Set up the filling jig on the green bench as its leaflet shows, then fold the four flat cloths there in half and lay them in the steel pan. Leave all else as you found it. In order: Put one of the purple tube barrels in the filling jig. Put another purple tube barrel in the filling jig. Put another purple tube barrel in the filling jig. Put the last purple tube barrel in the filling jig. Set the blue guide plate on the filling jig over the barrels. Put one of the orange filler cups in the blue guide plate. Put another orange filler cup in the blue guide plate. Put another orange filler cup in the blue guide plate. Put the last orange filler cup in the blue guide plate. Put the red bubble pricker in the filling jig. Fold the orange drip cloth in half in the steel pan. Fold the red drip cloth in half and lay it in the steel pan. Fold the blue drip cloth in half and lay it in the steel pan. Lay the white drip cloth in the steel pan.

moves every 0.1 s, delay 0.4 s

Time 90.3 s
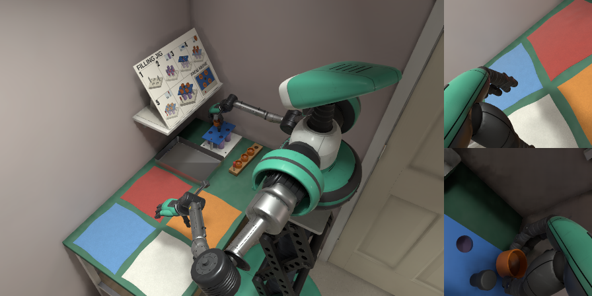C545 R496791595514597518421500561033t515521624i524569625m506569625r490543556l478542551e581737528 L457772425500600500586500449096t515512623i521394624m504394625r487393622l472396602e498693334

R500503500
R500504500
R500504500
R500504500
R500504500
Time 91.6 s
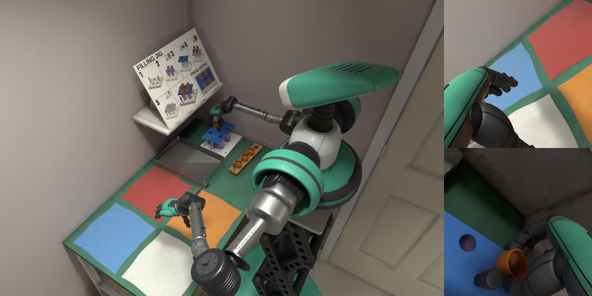C545 R495794595514597518421500561033t515521624i525569626m506569625r490543556l478542551e580737527 L457772425500600500586500449096t515512623i521394624m504394625r487393622l472396602e498693334

R500499500t500498500i500502500m500502500
Rt500497500i500503500m500503500
Rt500495500i500508500m500507500r500499502l500499503
R500500500t500497500i499506500r500498506
Rr500498504l501498506
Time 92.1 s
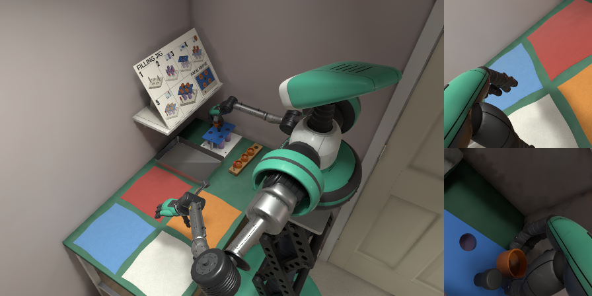C545 R496794595514597518421500561037t515519624i525571626m506571625r490543556l478542551e580738527 L457772425500600500586500449096t515512623i521394624m504394625r487393622l472396602e498693334

Rr500497504
R500499500t500498500i500502500m500502500r500498504l500500503
R500495500l500500502
R500490500l500500502
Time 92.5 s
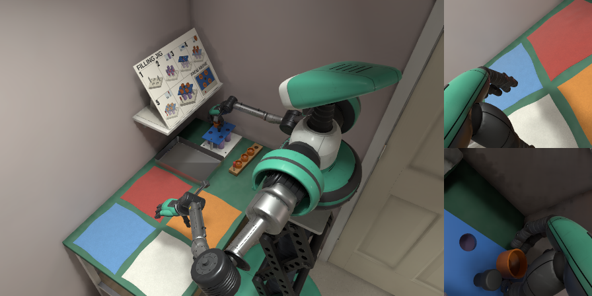C545 R496794595514597518421500561048t515515624i524578626m506577625r490542558l478541553e580738527 L457772425500600500586500449096t515512623i521394624m504394625r487393622l472396602e498693334

R501485499r500501502
R503481498
R509482493499499501500
R516486487497499502500
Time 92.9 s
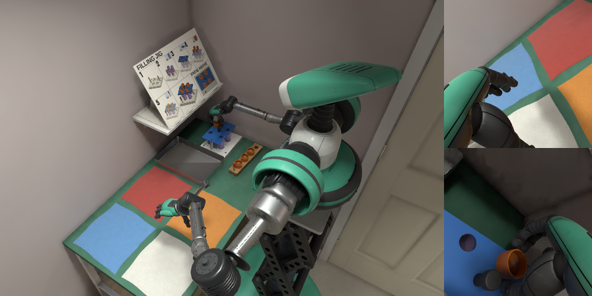C545 R496793595514597518421500561051t515514624i524580626m506580625r490539564l478540558e580738528 L457772425500600500586500449096t515512623i521394624m504394625r487393622l472396602e498693334

R524493480496499502500
R529498475496499503500
R531501474496499503500
R531501474495499503500
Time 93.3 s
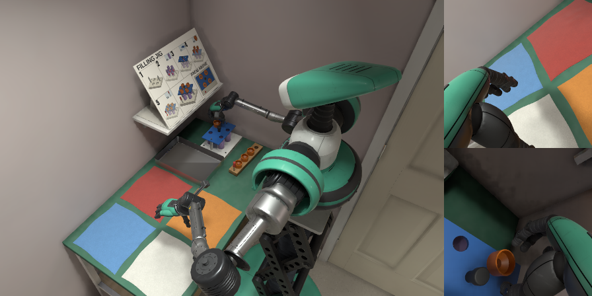C545 R497786593513598518420500560052t514513624i524580626m506580625r490540565l478539559e584738528 L457772425500600500586500449096t515512623i521394624m504394625r487393622l472396602e498693334

R531502474495499503500
R531504474495499502500
R530509475496500502500
R530514477496500502500
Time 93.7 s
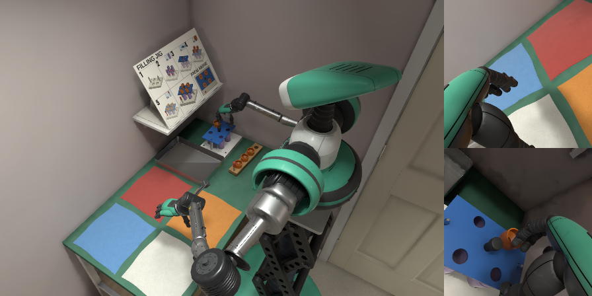C545 R509784583508599513419499559052t515513624i524580626m506580625r490540566l478539559e600743524 L457772425500600500586500449096t515512623i521394624m504394625r487393622l472396602e498693334

R530517477496500502500
R529518478497500502500
R528518478497500502500
R527519480497500501500
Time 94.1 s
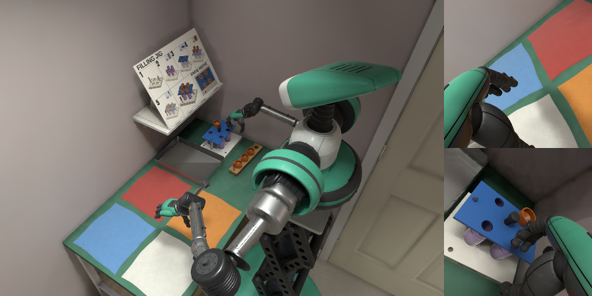C545 R522786572504600507418499558052t515513624i524580626m506580625r490540566l478539559e616745518 L457772425500600500586500449096t515512623i521394624m504394625r487393622l472396602e498693334

R519524485
R510529492499500500500
R504529497
R502524499
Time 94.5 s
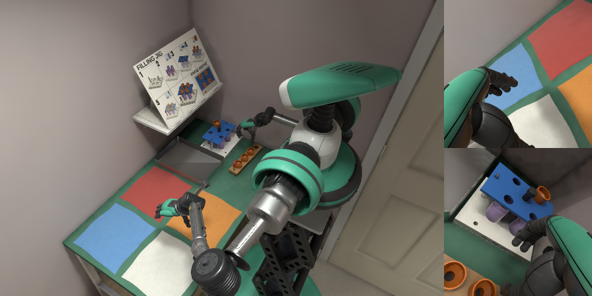C545 R535794562501600502418499558052t515513624i524580626m506580625r490540566l478539559e630744509 L457772425500600500586500449096t515512623i521394624m504394625r487393622l472396602e498693334

R500517500
R500511500
R500506500
hold
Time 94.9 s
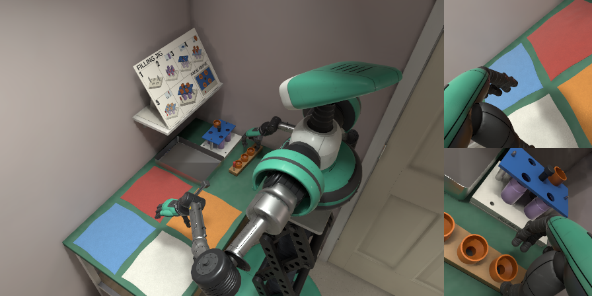C545 R540806558500600500418500558052t515513624i524580626m506580625r490540566l478539559e634744504 L457772424500600500586500449096t515512623i521394624m504394625r487393622l472396602e498693334

hold
hold
hold
Rt500503500i500497500m500497500
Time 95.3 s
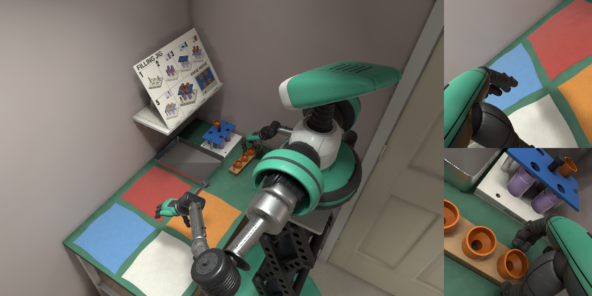C545 R541811558500600500418500558052t515513624i524580626m506580625r490540566l478539559e632745503 L457772425500600500586500449096t515512623i521394624m504394625r487393622l472396602e498693334

Rt500505500i500495500m500495500
Ri500495500m500495500
Rt500504500i500494500m500495500
Rt500504500i500494500m500495500
Ri500494500m500495500
Rt500504500i500494500m500495500
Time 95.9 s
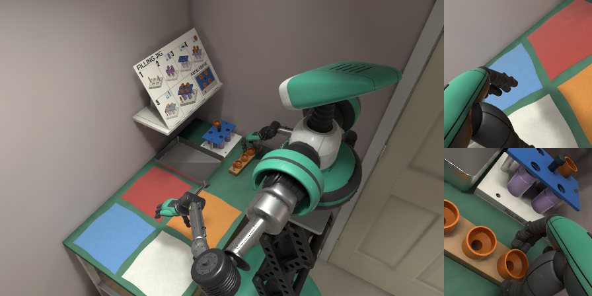C545 R541811558500600500418500558045t515516624i524577626m506576625r490540566l478539559e632745503 L457772425500600500586500449096t515512623i521394624m504394625r487393622l472396602e498693334

Rt500499500i500498500m500495500
Rt501502500i500498500m500499500
Rt501508499i499496499m500498499r500500499l501500499
Rt501513498i499494498m500497498r500500497l501500497
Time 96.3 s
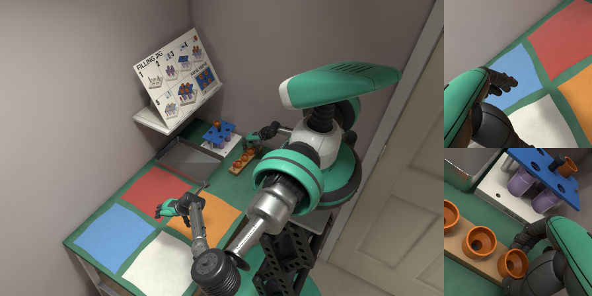C545 R540811558500600500418500558036t515520624i524571626m506571625r490540566l478539559e632745503 L457772425500600500586500449096t515512623i521394624m504394625r487393622l472396602e498693334

Rt501510499i499496499
Rt501510499i499494499m500496499r500500497
Rr500500497l501500498
Rl501500498
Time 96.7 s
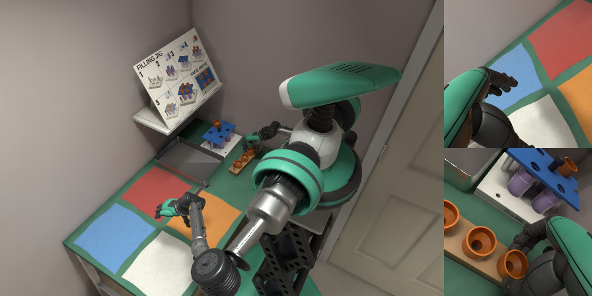C545 R541811558500600500418500558035t515520624i524569626m506569625r490540565l479539559e632745503 L457772425500600500586500449096t515512623i521394624m504394625r487393622l472396602e498693334

Rt500510498r500500497l500500498
Rr500500497l500500498
hold
Rr500501498l500501498
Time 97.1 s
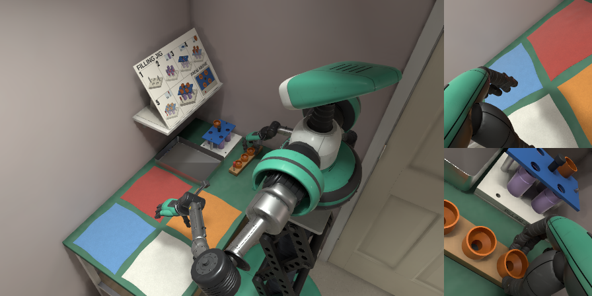C545 R541811558500600500418500558034t515520625i524569626m506569625r490540561l479540556e632745503 L457772425500600500586500449096t515512623i521394624m504394625r487393622l472396602e498693334

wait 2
R500496500r499501499l500501499
R500493500
R500488500
R500484500r500502499l500501499
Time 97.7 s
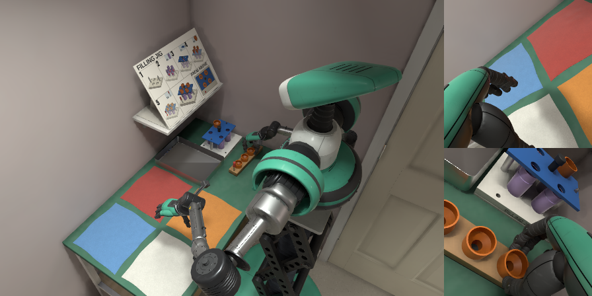C545 R541811558500600500418500558034t515521624i524569626m506569625r490540557l479540552e632745503 L457772425500600500586500449096t515512623i521394624m504394625r487393622l472396602e498693334

R499480500
R498477501
R491475502
R483474503
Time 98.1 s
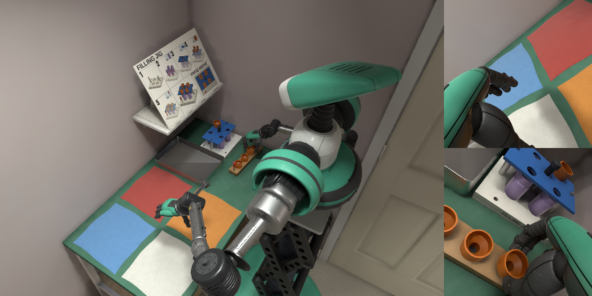C545 R540807558500600500418500557034t514521624i524569626m506569625r490541557l478541552e633744504 L457772425500600500586500449096t515512623i521394624m504394625r487393622l472396602e498693334

R479475504
R477477504
R475480505
R474483506
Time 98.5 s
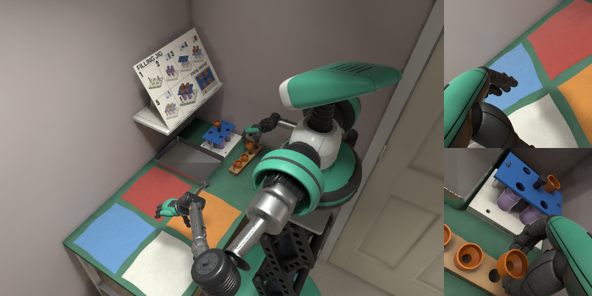C545 R538797558500600500418500558034t514521624i524569626m506569625r490543556l478542551e634743505 L457772425500600500586500449096t515512623i521394624m504394625r487393622l472396602e498693334

R472487507
R470490509500500501500
R469492510
R469493510
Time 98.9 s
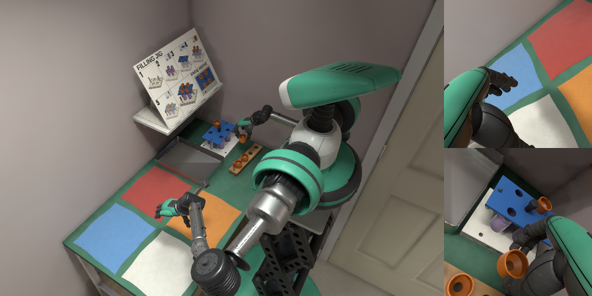C545 R527788560500600500418500558034t514521624i524569626m506569625r490543556l478542551e626745511 L457772425500600500586500449096t515512623i521394624m504394625r487393622l472396602e498693334

R471495512t501512498i500493499m500495499
R472497515t501513497i500492498m500494498
R473499517t502514497
R473500518i499492498
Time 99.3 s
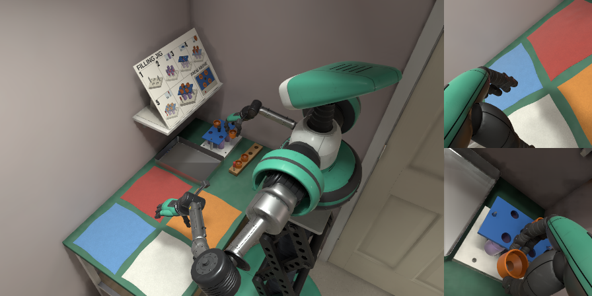C545 R514784564500600500418500558034t514521624i524569626m506569625r490543556l478542551e613747516 L457772425500600500586500449096t515512623i521394624m504394625r487393622l472396602e498693334

R473500518
R473500518
R476501516
R480503513
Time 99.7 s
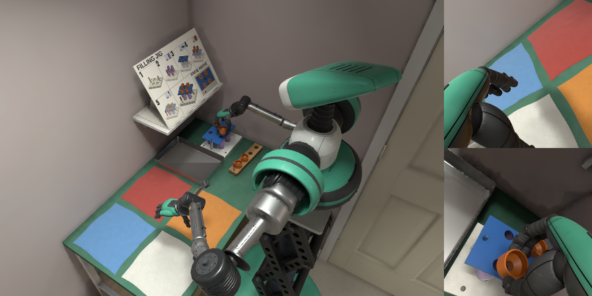C545 R502783571500600500418500558033t515521624i525569626m507569625r490543556l478542551e600745521 L457772425500600500586500449096t515512623i521394624m504394625r487393622l472396602e498693334

R486507509
R491510506
R495509503
R497507502t501512498i499493499m499495499
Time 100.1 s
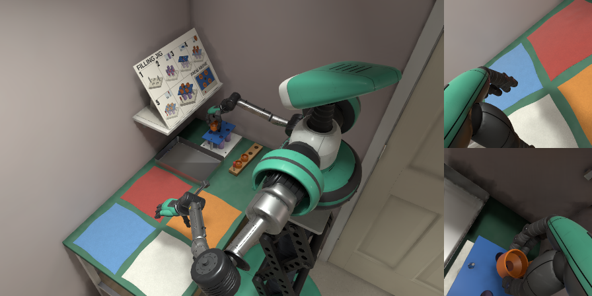C545 R491783578500600500418500558033t515521624i525569626m507569625r490543556l478542551e587741525 L457772425500600500586500449096t515512623i521394624m504394625r487393622l472396602e498693334

R499504501500500500500t501510499i499494499m499496499
hold
Rt501510498
Rm500496499
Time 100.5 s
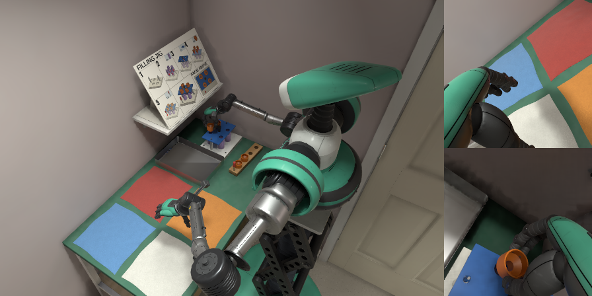C545 R487787580500600500419500558033t515521624i525569626m507569625r490543556l478542551e581739525 L457772425500600500586500449096t515512623i521394624m504394625r487393622l472396602e498693334

hold
hold
R500501500
R501502500
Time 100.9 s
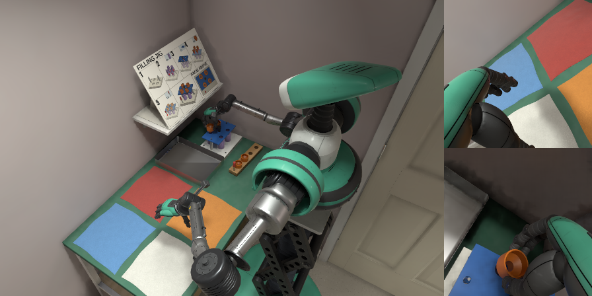C545 R487788580500600500418500558033t515521625i524569626m506569625r490543556l478542551e580739525 L457772425500600500586500449096t515512623i521394624m504394625r487393622l472396602e498693334

R501503500
R500504500
R500505499
R500505499
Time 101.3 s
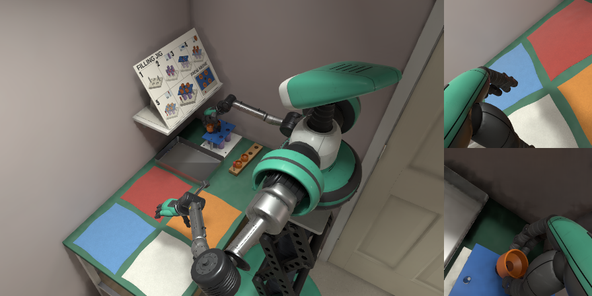C545 R487788581500600500419500558033t515521624i524569626m506569626r490543556l478542551e580739525 L457772425500600500586500449096t515512623i521394624m504394625r487393622l472396602e498693334

R500504500
R500503500
hold
hold
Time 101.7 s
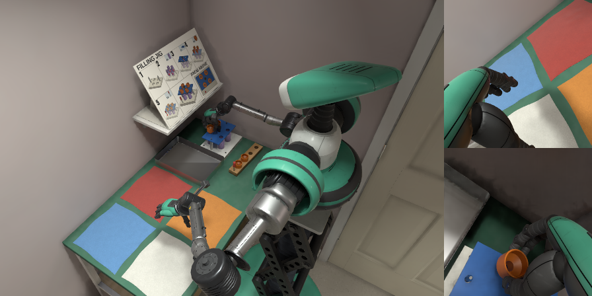C545 R487790580500600500419500558033t515521624i524569626m506569626r490543556l478542551e580739525 L457772425500600500586500449096t515512623i521394624m504394625r487393622l472396602e498693334

hold
R500501500
R500503500
R500504500
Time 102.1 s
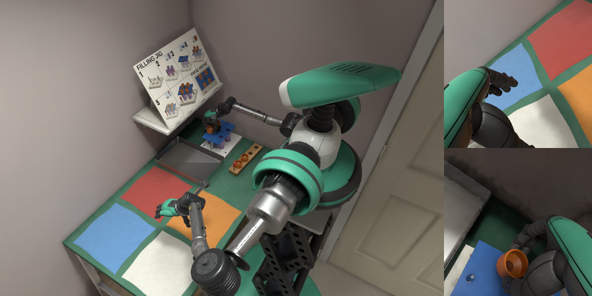C545 R487791580500600500418500558033t515521624i524569626m506569626r490543556l478542551e580740525 L457772425500600500586500449096t515512623i521394624m504394625r487393622l472396602e498693334

R500504500
R500504500
R500504500
hold
hold
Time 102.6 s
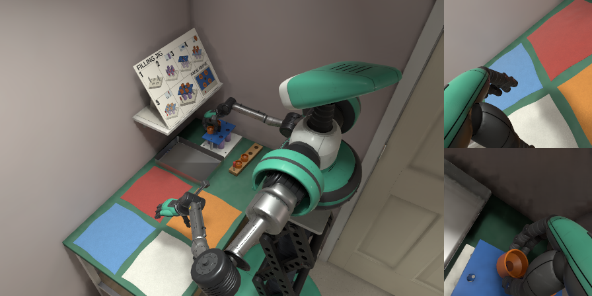C545 R487793580500600500418500558033t515521624i524569626m506569626r490543556l478542551e580740524 L457772425500600500586500449096t515512623i521394624m504394625r487393622l472396602e498693334

hold
hold
Rt500505499i499497499m500498499
R500499500t500499500i500499500m500499500
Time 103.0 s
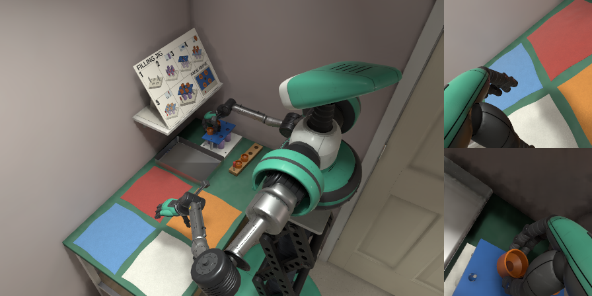C545 R487794580500600500418500558033t515521624i524569626m506569626r490543556l478542551e580740524 L457772425500600500586500449096t515512623i521394624m504394625r487393622l472396602e498693334

Ri500501500m500501500
Rt500499500i500502500m500502500
Rt500499500i500503500m500503500
Rt500497500i500503500m500503500
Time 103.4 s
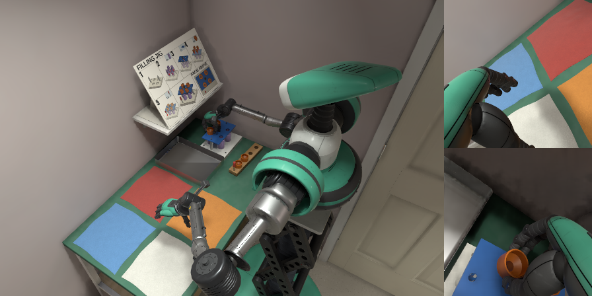C545 R487794580500600500418500558034t515520624i524569626m506569626r490543556l478542551e580740524 L457772425500600500586500449096t515512623i521394624m504394625r487393622l472396602e498693334

Rt500493500i500509500m500508500r500499504l501498502
Rt500496500i500508499l500499502
Rt501499500i499505499r500498507l500499504
Rl500499503
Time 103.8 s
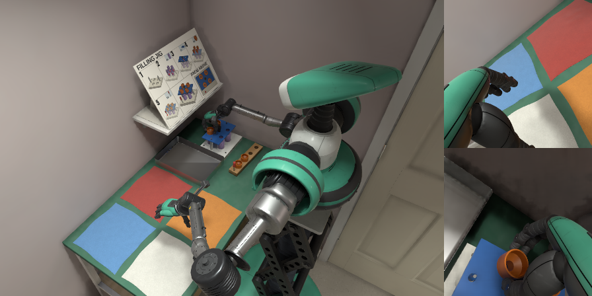C545 R487794580500600500418500558038t515518624i524572626m506572626r490543556l478542551e580740524 L457772425500600500586500449096t515512623i521394624m504394625r487393622l472396602e498693334

Rt501500500i500501500m500502500r500501503l501497504
R501496500t500499500i500501500r500500502l501498503
R501491500r500500502l501500504
R501485500r500499502
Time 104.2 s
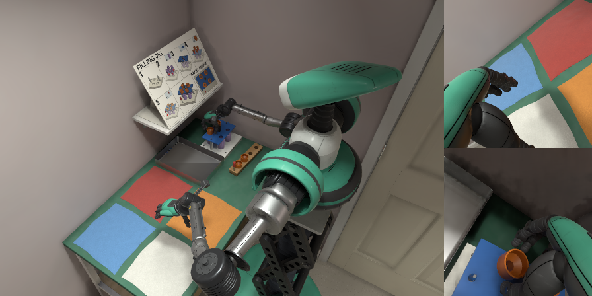C545 R487794580500600500418500558050t515514624i524579625m506579626r490541562l478541554e580740524 L457772425500600500586500449096t515512623i521394624m504394625r487393622l472396602e498693334

R502481498
R508482493
R516486488r500500501
R524493482
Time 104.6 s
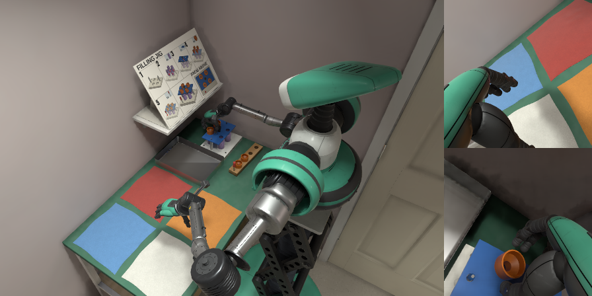C545 R487791580500600500419500558052t515514624i524580625m506580626r490541565l479539558e580740524 L457772425500600500586500449096t515512623i521394624m504394625r487393622l472396602e498693334

R529498478
R532500476
R532501475
R532503475
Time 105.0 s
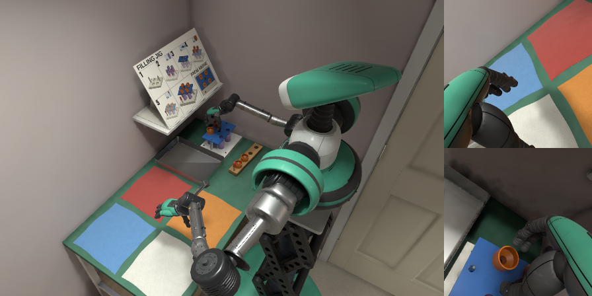C545 R492784577500600500419500558052t515514624i524580625m506581626r490541566l479539560e586741524 L457772425500600500586500449096t515512623i521394624m504394625r487393622l472396602e498693334

R531504476
R530509476
R529514477
R529517478
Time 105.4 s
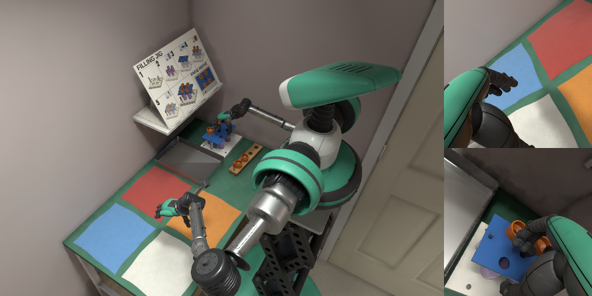C545 R506785566500600500419499558052t515514624i524580625m506581626r490541566l479539560e601746519 L457772425500600500586500449096t515512623i521394624m504394625r487393622l472396602e498693334

R529518479
R527519479
R525520480
R518524486
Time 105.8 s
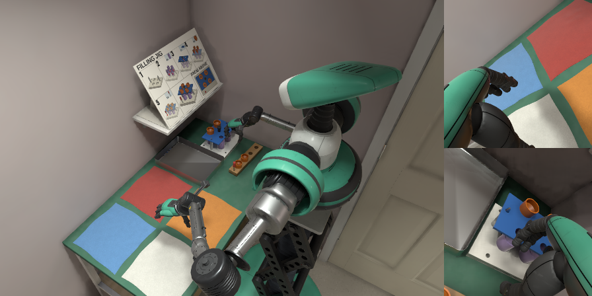C545 R519789556500600500418500558052t515514624i524580625m506581626r490541566l479539560e616748512 L457772425500600500586500449096t515512623i521394624m504394625r487393622l472396602e498693334

R510529492
R504528497
R501524499
R500518500
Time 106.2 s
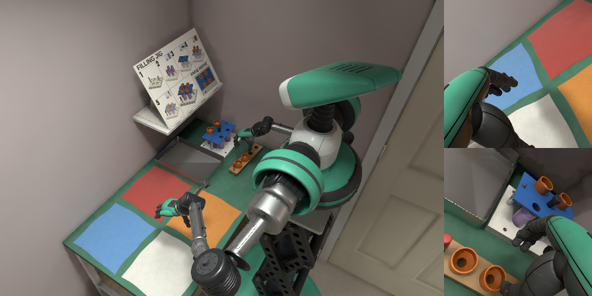C545 R530798547500600500418500558052t515514624i524580625m506581626r490541566l479539560e629746504 L457772425500600500586500449096t515512623i521394624m504394625r487393622l472396602e498693334

R500511500
R500505500
hold
hold
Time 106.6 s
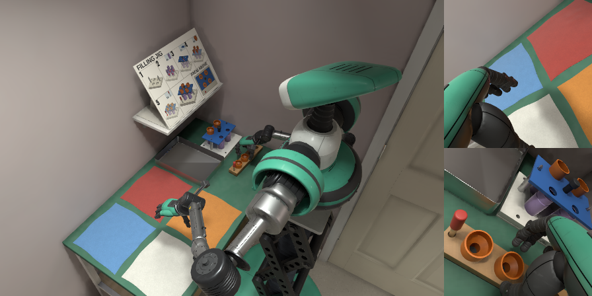C545 R532809546500600499418500558052t515514624i524580625m506581626r490541566l479539560e630747501 L457772425500600500586500449096t515512623i521394624m504394625r487393622l472396602e498693334

hold
R501500501t500505500i500495500m500495500
hold
R501500501t500505500i500495500m500495500
Rt500504500i500495500m500494500
Rt500504500i500495500m500495500
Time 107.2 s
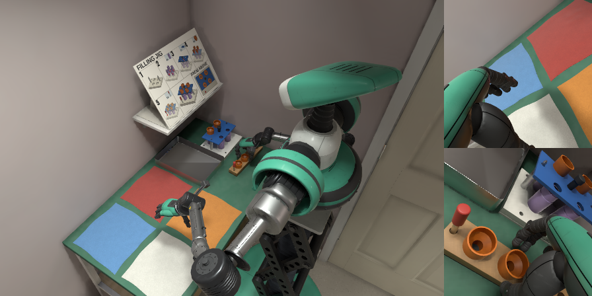C545 R532811546500600500418500558052t515514624i524580625m506581626r490541566l479539560e629747500 L457772425500600500586500449096t515512623i521394624m504394625r487393622l472396602e498693334

Ri500495500m500494500
Rt500504500i500495500m500494500
Rt499500500i500499500m500499500
Rt500505499i500499500m500498499r500500499l500500499
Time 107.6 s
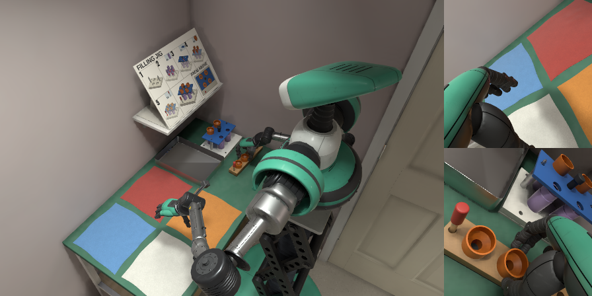C545 R532811547500600500418500558040t515519624i524574625m506574626r490541566l479539560e629747500 L457772425500600500586500449096t515512623i521394624m504394625r487393622l472396602e498693334

Rt501511498i499497499m500497498r500500497l500500497
R500499500t501514497i499494498m500494497
R500496500m500494498r500500497
R500492500t501513498i500493499m500493498r500500497l501501498
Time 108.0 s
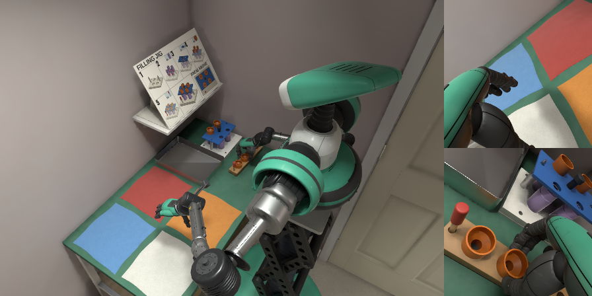C545 R532811547500600500418500558035t515520625i524570626m506569626r490541566l479539560e629747500 L457772425500600500586500449096t515512623i521394624m504394625r487393622l472396602e498693334

R500487500l501501498
R500483501r500500497l501501498
R500478502r500500497l500500498
R499475505500501500500
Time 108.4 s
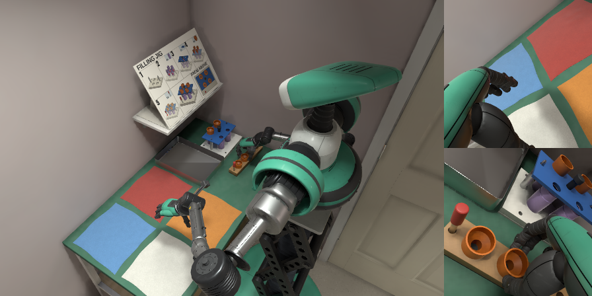C545 R532811547500600500418500558033t515522624i523570625m506569625r490540563l479539557e629747500 L457772425500600500586500449096t515512623i521394624m504394625r487393622l472396602e498693334

R498475512t501513497r500501497l500500498
R496477520500502500500
R495478523500503500500
R495479524500503500500r499501499l500501499
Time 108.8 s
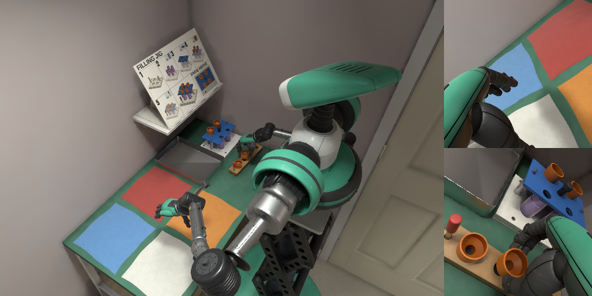C545 R532803547500600500418500558033t515522624i524570625m506569625r490541560l479541554e631746502 L457772425500600500586500449096t515512623i521394624m504394625r487393622l472396602e498693334

R494481525500503500500
R493484526500503500500
R490487527500504500500r500501499l500501499
R488490528500505500500
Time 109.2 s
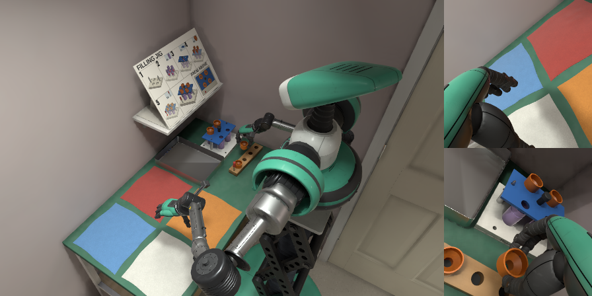C545 R531793554500600500420500560033t515522624i524570625m506569625r490541557l479541552e629745507 L457772425500600500586500449096t515512623i521394624m504394625r487393622l472396602e498693334

R487492528500505500500
R486493527500505500500
R483495526
R480497523500502500500
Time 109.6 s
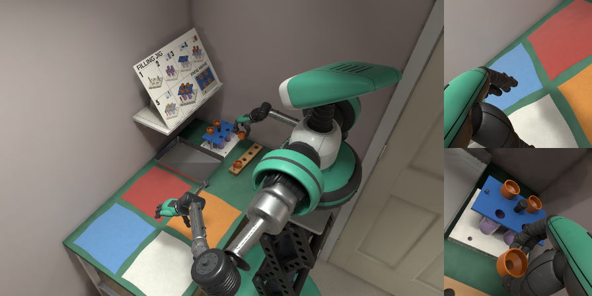C545 R527786566500600500423500564033t515522624i524570625m506569625r490542556l478542552e622745514 L457772425500600500586500449096t515512623i521394624m504394625r487393622l472396602e498693334

R479500520
R479502518
R484507513
R489510508
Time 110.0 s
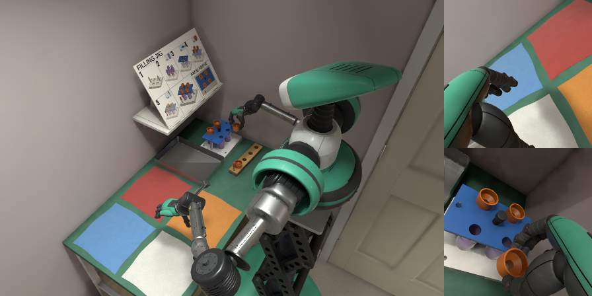C545 R520783577500600499428500569033t515522624i524570625m506569625r490543556l478542551e612745520 L457772425500600500586500449096t515512623i521394624m504394625r487393622l472396602e498693334

R494510503
R497507501
R499504501
hold
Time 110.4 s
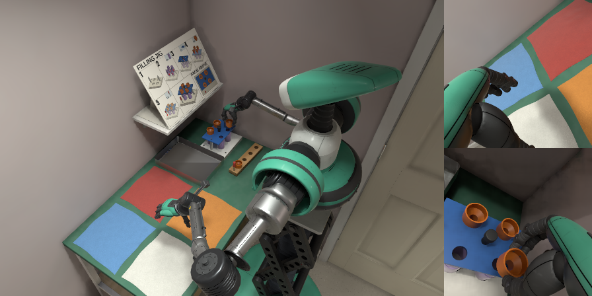C545 R512785585500600499429501570033t515522624i524570625m506569625r490543556l478542551e602743525 L457772425500600500586500449096t515512623i521394624m504394625r487393622l472396602e498693334

hold
hold
R501500499
R502502499
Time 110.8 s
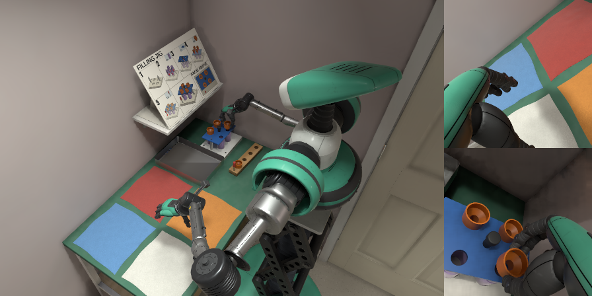C545 R510788586500600499428500570033t515522624i524570625m506569625r490543556l478542551e599743524 L457772425500600500586500449096t515512623i521394624m504394625r487393622l472396602e498693334

R501503499
R501504499
R501505499
R500505500
R500504500
